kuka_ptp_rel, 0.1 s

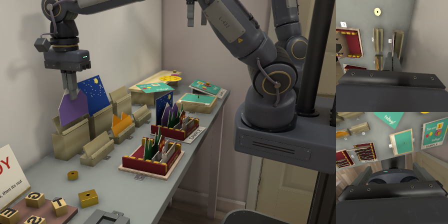R joints -37 21 9 82 -17 91 47, 373 -13 1151, 0 0 -100, 0 -100 0, 110. L joints 24 35 2 62 -20 76 -100, 527 470 978, 0 0 -100, 99 15 0, 1. Torso joints 495. Camera -55 980 1203, 45 -82 -35, -87 -49 1

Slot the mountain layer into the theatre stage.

L: PTP_REL {A1 0.60, A2 -3.32, A3 0.12, A4 4.87, A5 0.45, A6 -1.44, A7 -0.01}
L: GRIP(0.0)
